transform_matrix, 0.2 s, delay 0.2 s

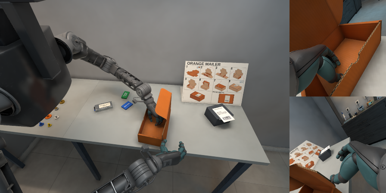R 586 -46 991, 14 92 -37, 99 -15 0, 56, tips 15 12 124, 21 83 125, 4 83 125, -12 83 122. L 487 171 868, -2 -6 -100, -80 60 -2, 27, tips 15 -26 124, 21 -69 125, 4 -69 125, -12 -69 122. Base. Camera 505 -424 1607, -9 75 -66, 99 10 -2
right matrix: 0.061 0.989 0.138 0.586 0.369 -0.151 0.917 -0.046 0.927 -0.005 -0.374 0.991; gripper: 0.056; thumb: 0.015 0.012 0.124; index: 0.021 0.083 0.125; middle: 0.004 0.083 0.125; ring: -0.012 0.083 0.122
left matrix: -0.595 -0.803 -0.022 0.487 -0.801 0.595 -0.060 0.171 0.061 -0.018 -0.998 0.868; gripper: 0.027; thumb: 0.015 -0.026 0.124; index: 0.021 -0.069 0.125; middle: 0.004 -0.069 0.125; ring: -0.012 -0.069 0.122
base: 0.000 0.000 0.000

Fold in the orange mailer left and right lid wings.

right matrix: 0.061 0.988 0.141 0.542 0.371 -0.154 0.916 -0.009 0.927 -0.004 -0.376 0.990; gripper: 0.058; thumb: 0.015 0.010 0.125; ring: -0.012 0.084 0.122
left matrix: -0.594 -0.803 -0.038 0.481 -0.801 0.596 -0.057 0.172 0.068 -0.004 -0.998 0.858; gripper: 0.037; thumb: 0.013 -0.018 0.125; middle: 0.004 -0.070 0.126; ring: -0.012 -0.070 0.122
